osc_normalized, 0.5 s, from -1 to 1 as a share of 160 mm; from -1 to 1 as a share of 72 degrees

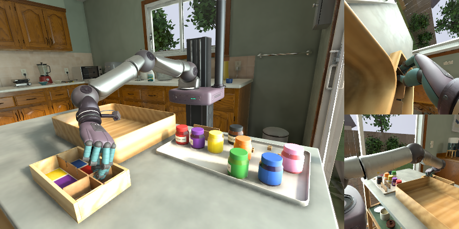R 811 158 36, 43 10 -90, 2 99 13, 0, tips 16 40 124, 24 53 126, 7 53 125, -10 43 56, -22 42 51. Base. Camera 1013 546 298, -78 -56 -27, -57 82 -5

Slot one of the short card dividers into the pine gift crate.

[-0.015, 0.004, 0.143, 0.000, 0.000, 0.000, 0.67, -0.002, -0.064, 0.007, -0.004, 0.064, 0.006, 0.001, 0.063, 0.006, 0.002, 0.002, 0.029, -0.003, -0.013, 0.019, 0.000, 0.000, 0.000]
